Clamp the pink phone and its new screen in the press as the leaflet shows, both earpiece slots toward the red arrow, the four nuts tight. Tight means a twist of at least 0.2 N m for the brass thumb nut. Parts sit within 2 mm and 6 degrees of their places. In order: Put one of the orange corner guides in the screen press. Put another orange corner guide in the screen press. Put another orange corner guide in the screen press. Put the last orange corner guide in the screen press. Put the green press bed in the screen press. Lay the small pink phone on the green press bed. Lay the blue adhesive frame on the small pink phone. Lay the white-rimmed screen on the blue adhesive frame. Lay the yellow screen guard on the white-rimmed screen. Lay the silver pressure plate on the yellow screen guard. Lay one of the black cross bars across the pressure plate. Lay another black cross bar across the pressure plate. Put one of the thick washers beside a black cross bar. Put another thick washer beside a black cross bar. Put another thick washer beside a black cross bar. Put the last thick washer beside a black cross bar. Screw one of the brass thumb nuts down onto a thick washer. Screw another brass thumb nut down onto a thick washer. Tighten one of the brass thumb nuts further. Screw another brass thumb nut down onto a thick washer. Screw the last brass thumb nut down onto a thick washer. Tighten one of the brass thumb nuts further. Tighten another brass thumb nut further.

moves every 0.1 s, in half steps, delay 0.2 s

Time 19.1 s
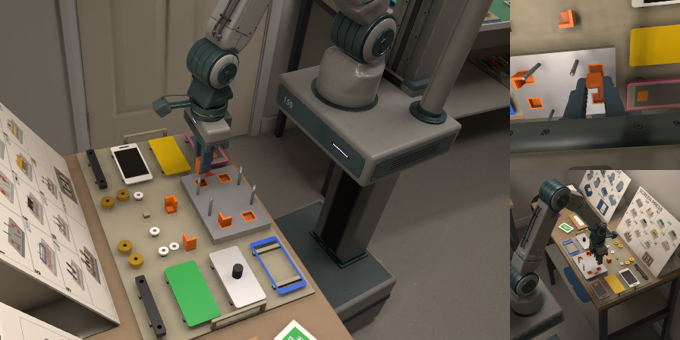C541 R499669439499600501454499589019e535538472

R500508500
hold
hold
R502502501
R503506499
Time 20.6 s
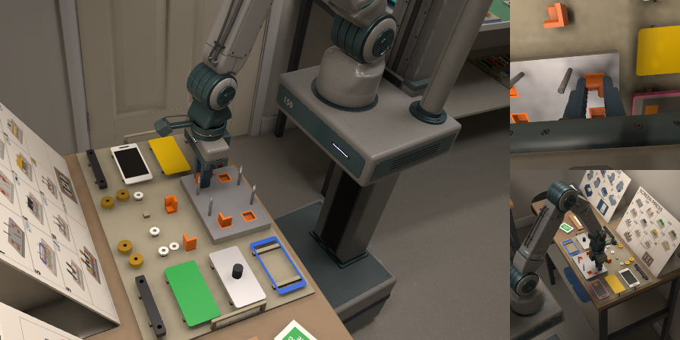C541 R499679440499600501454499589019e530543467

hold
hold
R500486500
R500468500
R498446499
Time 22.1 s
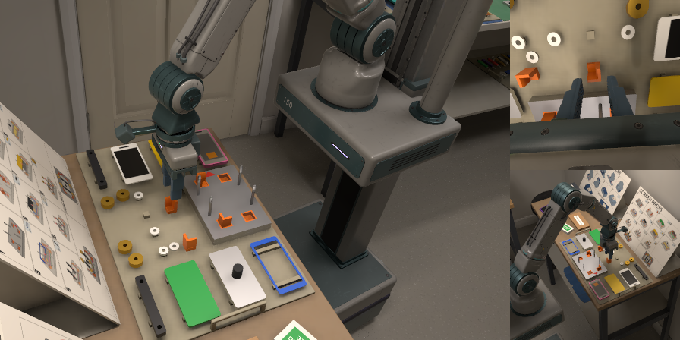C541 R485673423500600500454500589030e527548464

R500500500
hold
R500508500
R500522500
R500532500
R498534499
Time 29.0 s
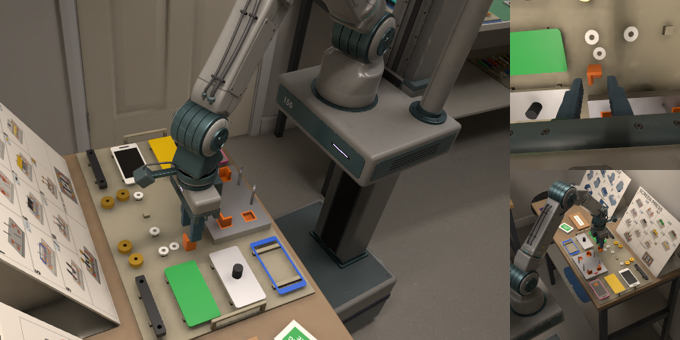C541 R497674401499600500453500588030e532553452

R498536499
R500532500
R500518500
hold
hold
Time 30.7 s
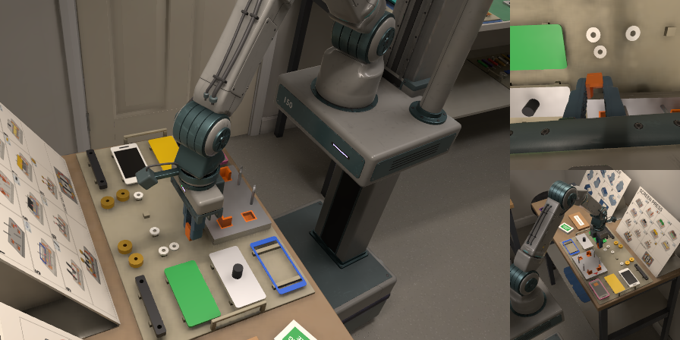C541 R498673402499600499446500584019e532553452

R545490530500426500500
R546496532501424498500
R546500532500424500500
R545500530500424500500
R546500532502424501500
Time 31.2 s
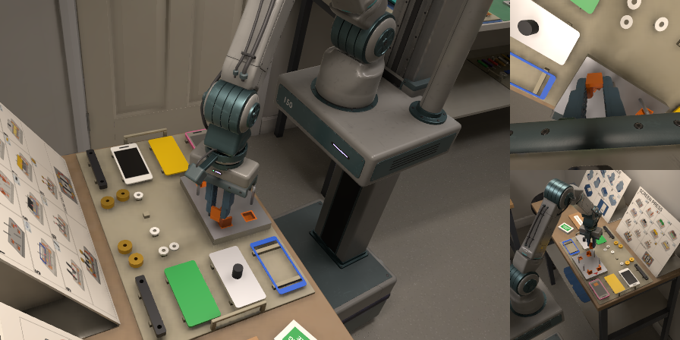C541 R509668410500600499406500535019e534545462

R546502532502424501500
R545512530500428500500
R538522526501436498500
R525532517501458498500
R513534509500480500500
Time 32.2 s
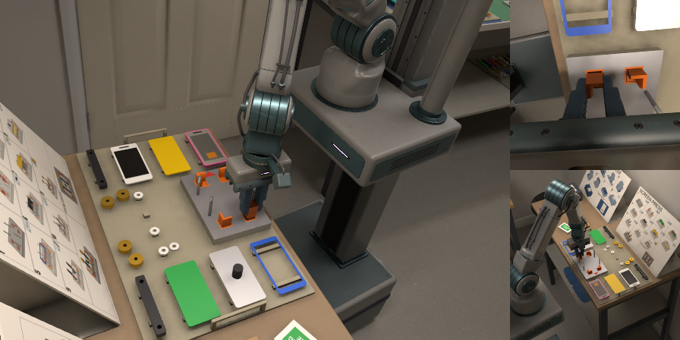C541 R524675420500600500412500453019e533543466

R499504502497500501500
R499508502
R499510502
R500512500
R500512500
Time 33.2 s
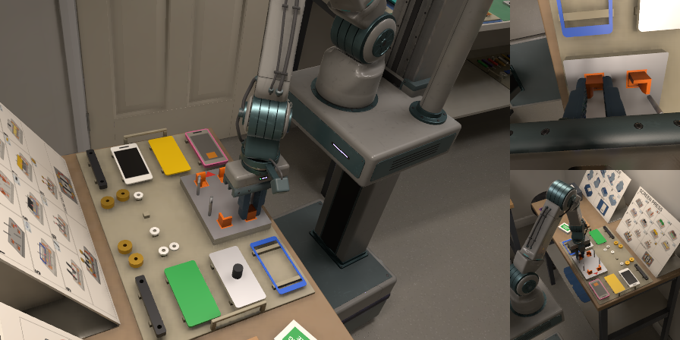C541 R524679420500600499412499453019e531545464

R499504502500502500506
hold
hold
R500488500
R500470500
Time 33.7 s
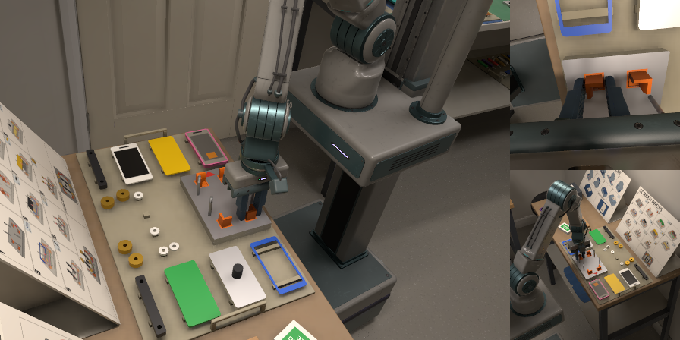C541 R524680420500600499411500454025e531545464

R493460486
R478462461
R462474431
R451490409
R445500397502500501540
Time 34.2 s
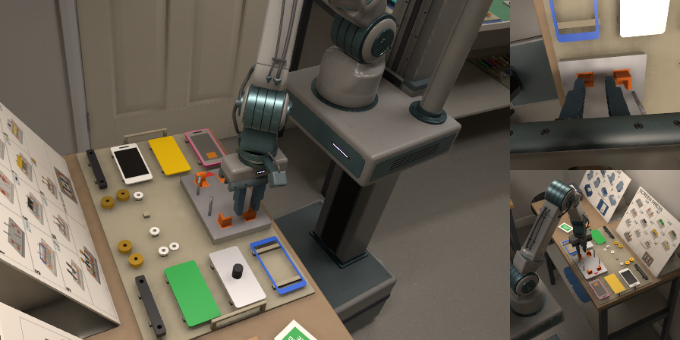C541 R521672414500600499411499454025e532543467

R442506393502500501540
R444508394500500500529
R445512400
R454516415
R468520440499502502500
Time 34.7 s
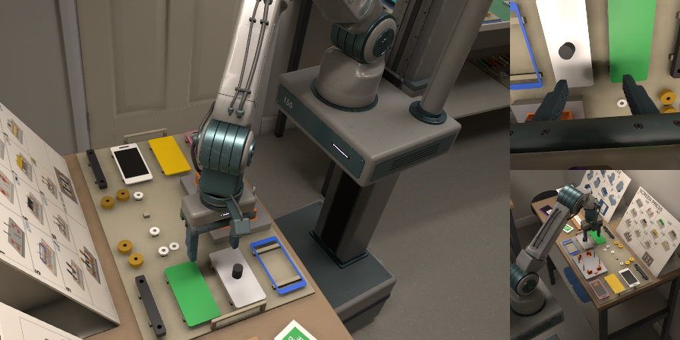C541 R506672386500600500412500453068e524557454

R483516469
R493508488
hold
hold
R501516498501498498500
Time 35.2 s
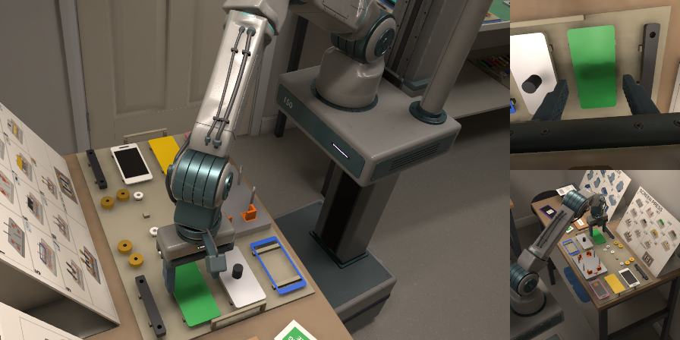C541 R500676375500600500411500454068e521569446

R501532496504498498500
R501536496
R501528498
R502514501
hold
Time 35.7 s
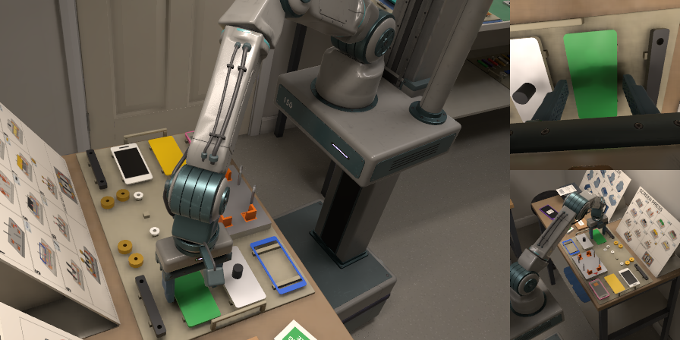C541 R501682374501600502412502453068e520574443

hold
hold
R500500500500500500486
hold
hold
hold
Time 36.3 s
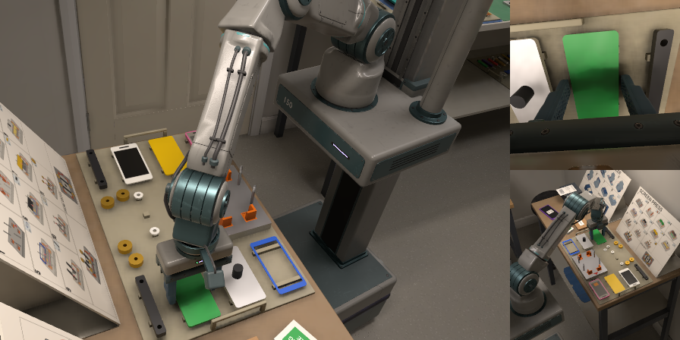C541 R501683374501600502412501453057e520575443

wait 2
R499476502
R501452503
R503430514
R507422532
R513434567
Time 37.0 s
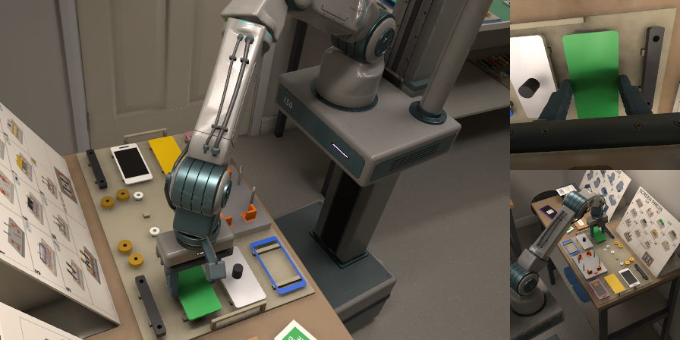C541 R501676375501600501412501453057e521572444

R519458600500500500500e507420578
R523480620
R524494625500500500500
R526500625
R525502623500500500500
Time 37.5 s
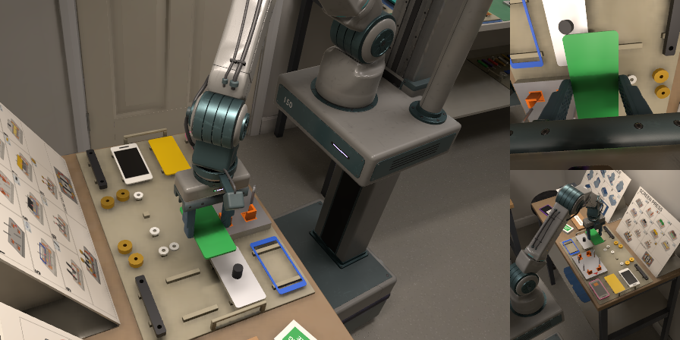C541 R505664398500600501412500453057e524552461

R522514617
R519528603500500500500
R514540565
R507542529
R500528507
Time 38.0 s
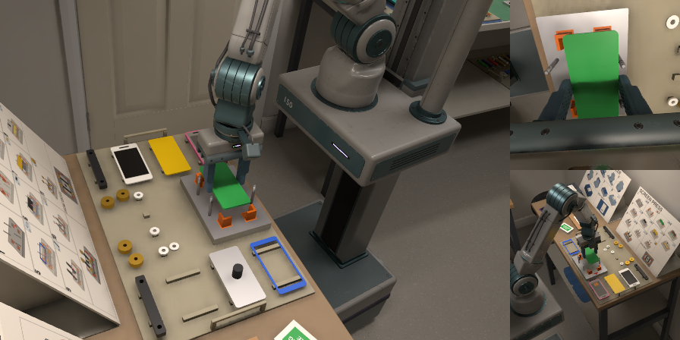C541 R511669428500600500411500454057e529540477

R499510502
hold
hold
R501502498
R503504499502500501500
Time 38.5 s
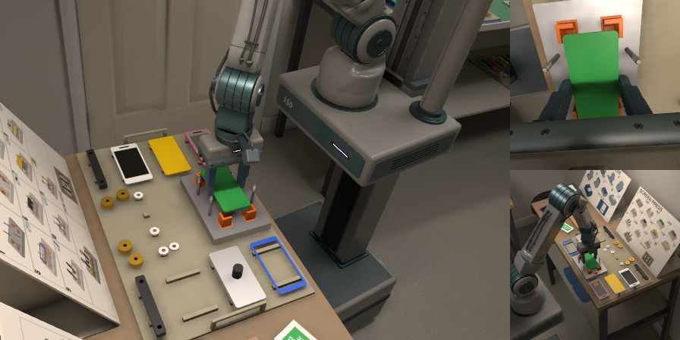C541 R511673430500600500411500454057e528541475

R503508499
R501512498
R500516500
R500518500
R500518500
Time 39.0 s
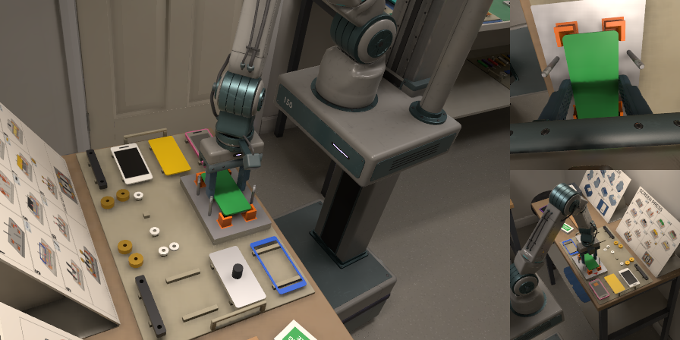C541 R511675430499600501411500454057e527542474

R500518500
R500514500
R500508500
hold
R499502502
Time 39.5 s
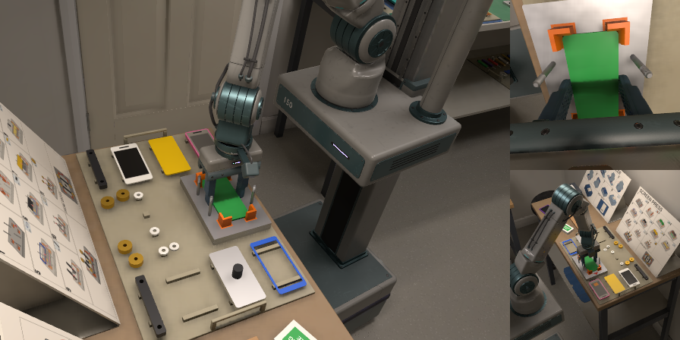C541 R511680430499600501411500454057e526545471

hold
hold
R499502502500500500510
R500502500500500500506
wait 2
R500490500
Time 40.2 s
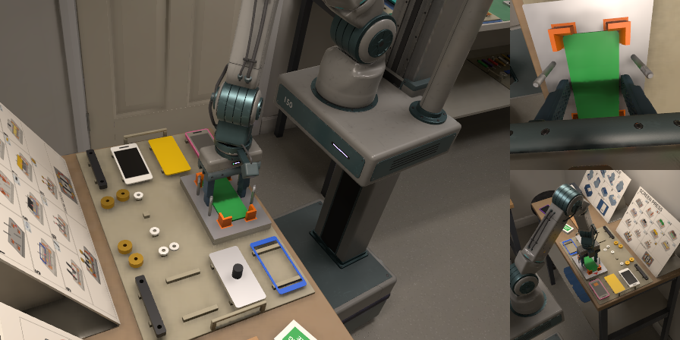C541 R512680430500600501411500454063e525545471

R500468500
R498444506
R496424517
R487434540
R478466572
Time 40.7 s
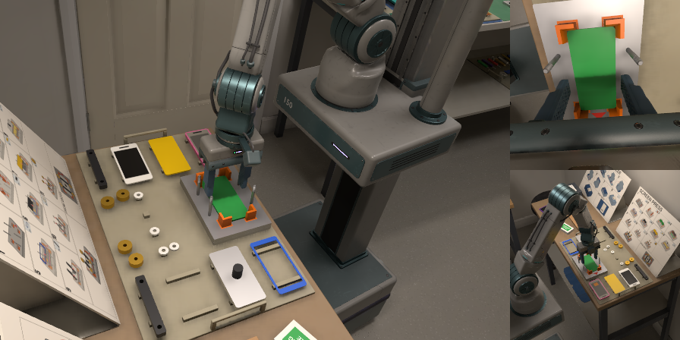C541 R511672431499600501411500454063e528542475

R470502598500500500505
R466526610
R466540610
R467544608498500499500
R473538593
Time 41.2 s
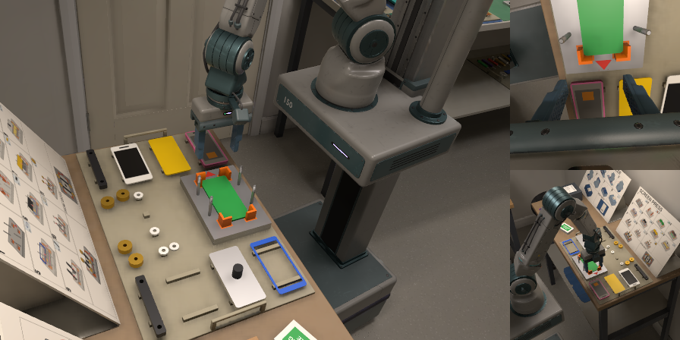C541 R504668453499600500411500454068e531535490

R479526570
R487516540
R496506517
hold
hold
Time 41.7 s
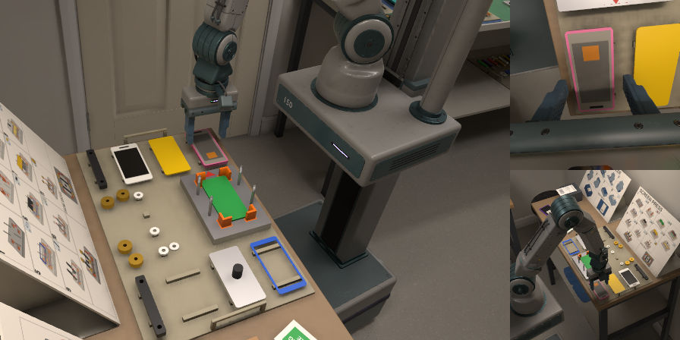C541 R499676471500600499411500454068e524538499

hold
R501514498
R502528497501500498500
R502532497
R501528498
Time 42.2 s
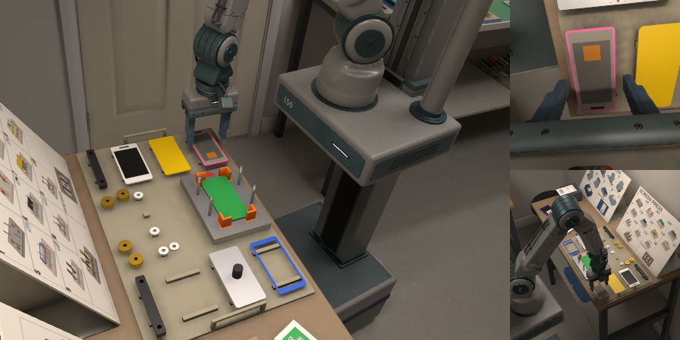C541 R499678472500600500411500454068e523538498

R502518501
hold
hold
R500498500500500500485
hold
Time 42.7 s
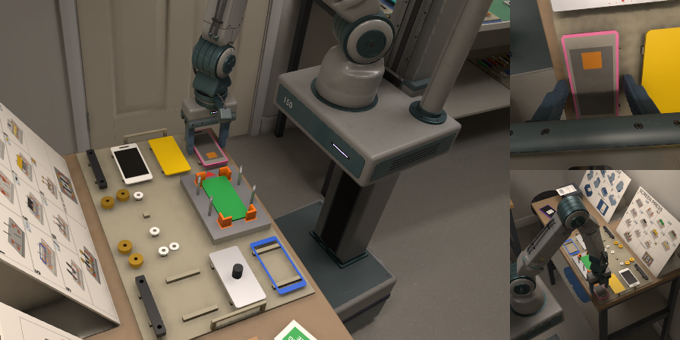C541 R499683471501600500411501454068e519542494

R500500500
hold
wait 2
R500478500
R501454498
R505430486
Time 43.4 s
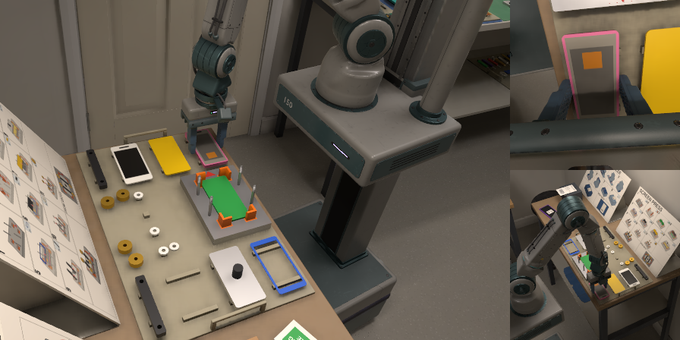C541 R499682471501600500411501454057e519542494

R511420466
R520434429
R530458399
R532482382
R535498381
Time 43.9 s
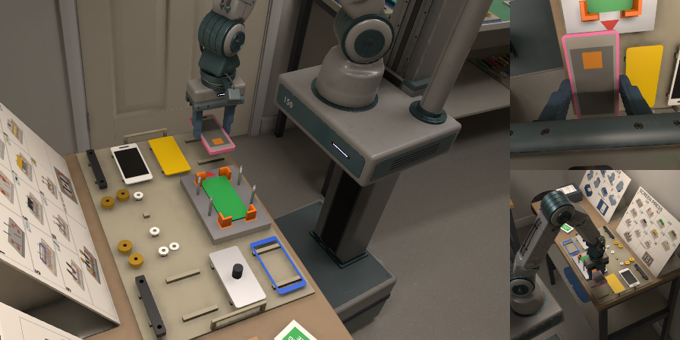C541 R503666461500600500411500454057e531533498

R533516387
R529530401
R520540436
R510540471
R502526494
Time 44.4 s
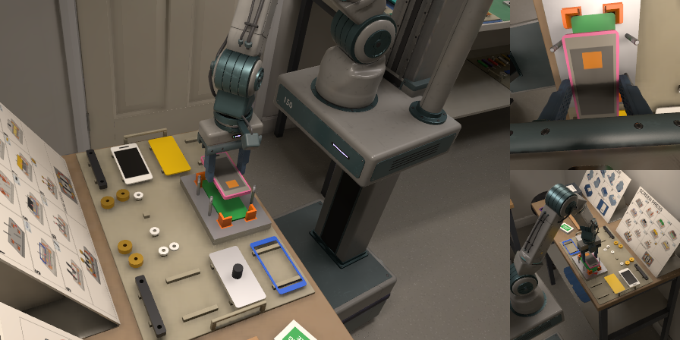C541 R511669432501600501411501454057e530538481

R498508499499500502500
hold
hold
hold
hold
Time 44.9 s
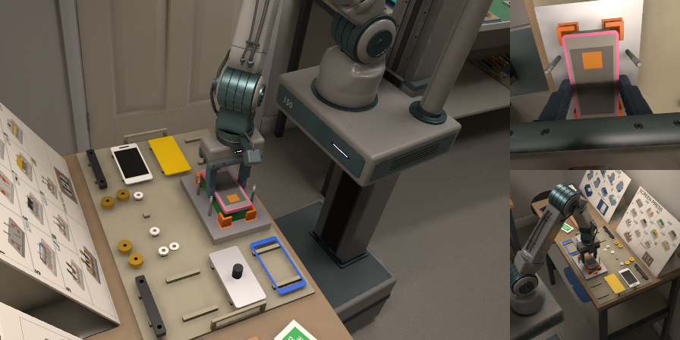C541 R512673430500600500411500454057e528541475

R500502500
R500506500
R500508500
R500512500
R500520500
R500524500
R500518500
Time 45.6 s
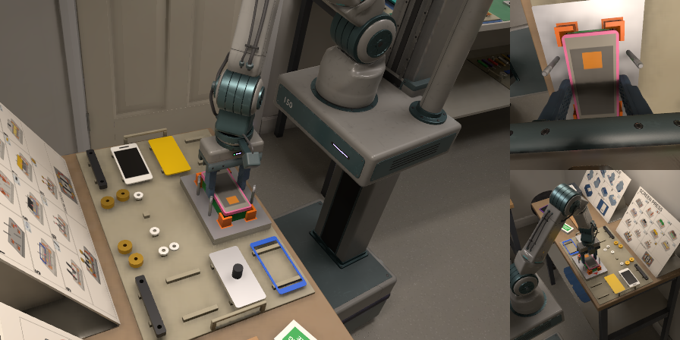C541 R511675430500600500411500454057e527542474

R502510501
hold
hold
R500502500500500500510
R500502500500500500506
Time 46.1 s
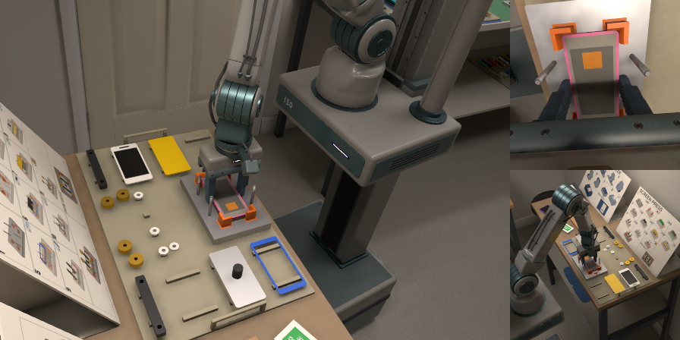C541 R512679430500600500411500454057e525545472

hold
hold
R499488502
R499468502
R503446495
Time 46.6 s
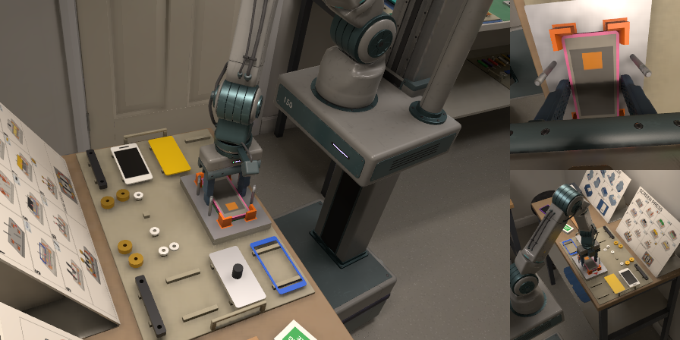C541 R512679430500600500411500454063e525545472

R512428486
R528438463
R548470436
R564506413501500498505
R571528406
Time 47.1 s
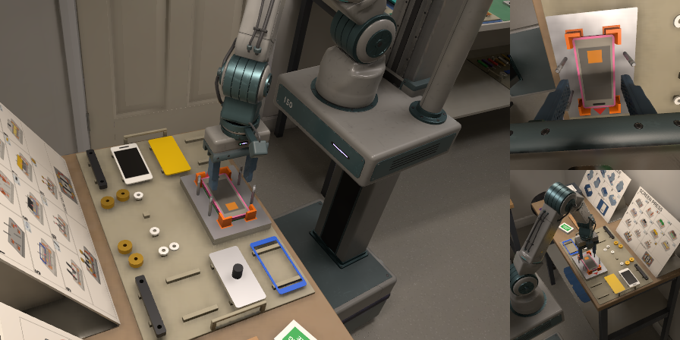C541 R514666426500600500411500454063e532538477

R570538408500500500500
R569540409
R559536424
R544528446
R523518470
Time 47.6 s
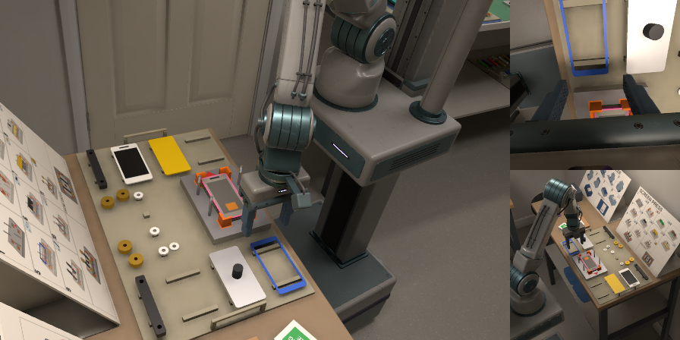C541 R532672402500600501411500454068e536546458

R508508488
hold
hold
R500498500
hold
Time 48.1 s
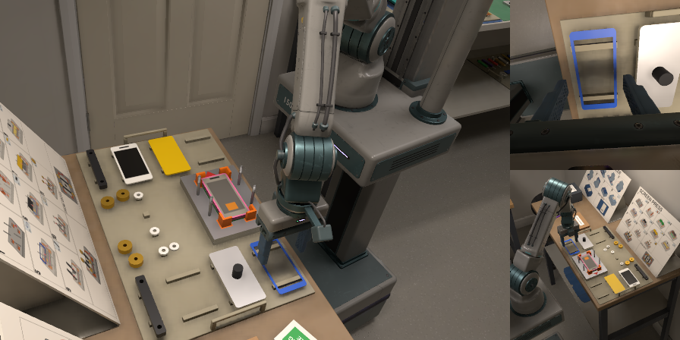C541 R539676395500600501411500454068e538550450

R500508500
R497526501
R496536499
R497532501
R499520502
R502508501
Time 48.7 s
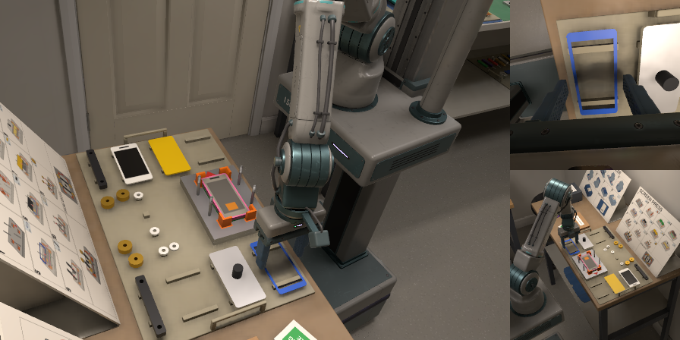C541 R538681394500600500412500453068e537553448

hold
hold
R500500500500500500486
hold
hold
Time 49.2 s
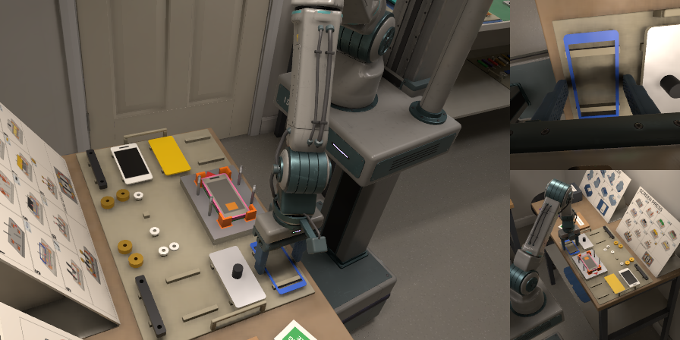C541 R538683394500600500411500454068e537554447

hold
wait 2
R499476502
R498452503
R489430517
R474422535
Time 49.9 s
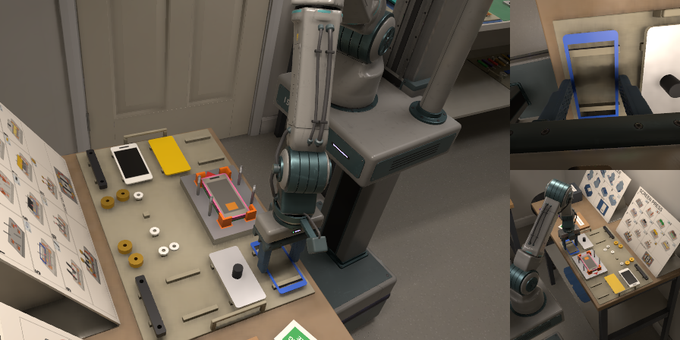C541 R538682394500600500411500454057e537553448

R453436562
R436460587
R425482599
R424496601502500501500
R429512594
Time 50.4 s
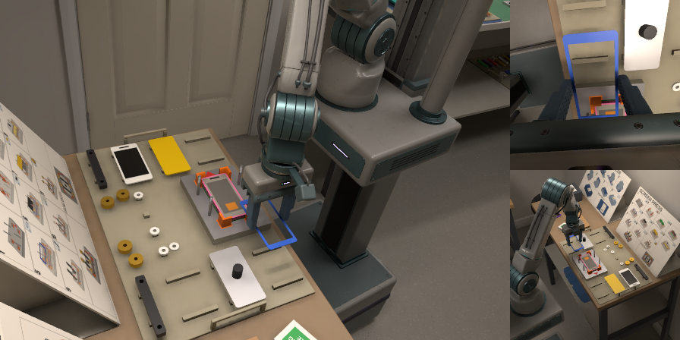C541 R529665407500600500411500454057e536541465

R438528581
R461540553
R483542525
R497528505
hold
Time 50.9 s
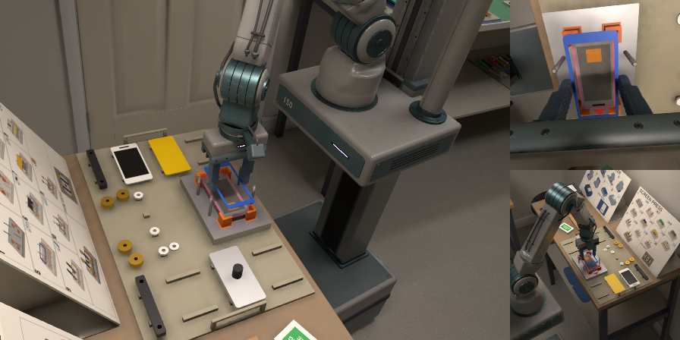C541 R512670429500600500411500454057e530540476

hold
hold
R500502500
R500504500
R500508500
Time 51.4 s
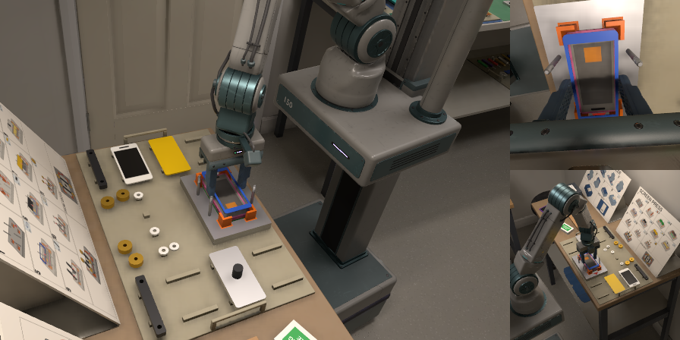C541 R512673430500600501411500454057e528541474

R500512500
R500514500
R500512500
R500510500
R500506500
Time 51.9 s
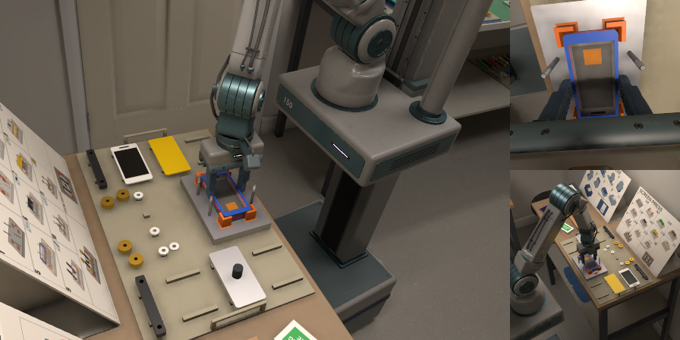C541 R512676430499600501411500454057e527543473

hold
R500502500
hold
hold
R500502500500500500506
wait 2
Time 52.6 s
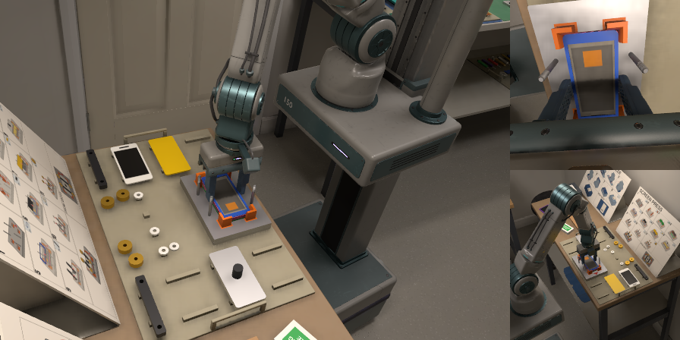C541 R512677430499600501411500454057e527544472

hold
R500488500
R500470500
R492452504
R478442511
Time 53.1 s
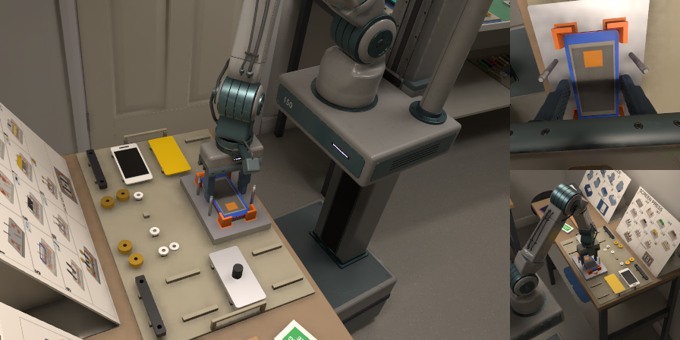C541 R512677430499600501411500454063e527543472

R451452522
R420476535
R402500544498500499505
R397518548e442530538
R397524548
